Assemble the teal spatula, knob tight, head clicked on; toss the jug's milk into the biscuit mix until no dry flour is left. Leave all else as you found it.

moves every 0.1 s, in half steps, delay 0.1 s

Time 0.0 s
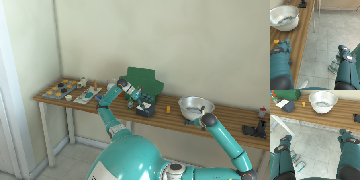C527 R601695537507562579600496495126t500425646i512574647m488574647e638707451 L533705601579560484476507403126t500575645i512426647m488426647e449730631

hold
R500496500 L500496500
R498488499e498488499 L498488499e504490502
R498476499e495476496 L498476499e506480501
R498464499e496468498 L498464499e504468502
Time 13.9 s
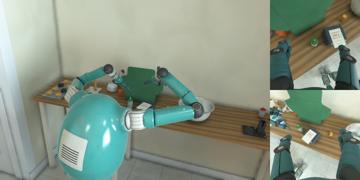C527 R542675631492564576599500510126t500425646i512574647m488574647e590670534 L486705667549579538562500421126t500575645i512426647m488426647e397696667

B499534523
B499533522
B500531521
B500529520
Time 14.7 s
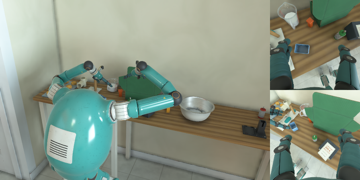C527 R506675655483564575597500523126t500425646i512574647m488574647e566670565 L446705684544579544571500430126t500575645i512426647m488426647e358696672

B500516511
B500513509
B500510507
B500507505
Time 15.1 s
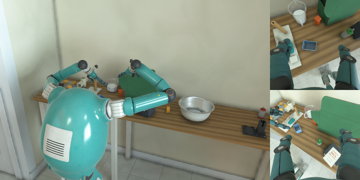C527 R496675661480564574597500526126t500425646i512574647m488574647e559670573 L435705688542579545573500432126t500575645i512426647m488426647e347696673

B500504502
B501503501
B504505501
B508512503
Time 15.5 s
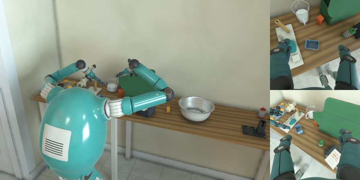C527 R493675662479564574596500527126t500425646i512574647m488574647e557670575 L432705689542579546574500433126t500575645i512426647m488426647e344696673

B512519505
B516525507
B519529508
B521532509
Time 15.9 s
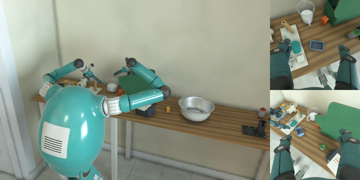C527 R487675670478564574596500528126t500425646i512574647m488574647e552670584 L425705696541579546575500434126t500575645i512426647m488426647e338696679

B522534509
B522534509
B521533509
B519531509
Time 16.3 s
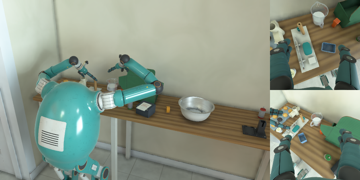C527 R474676687476564573595500531126t500425646i512574647m488574647e541670602 L412705711540579547577500436126t500575645i512426647m488426647e325696691

B517527507
B514521506
B510515504
B505509502
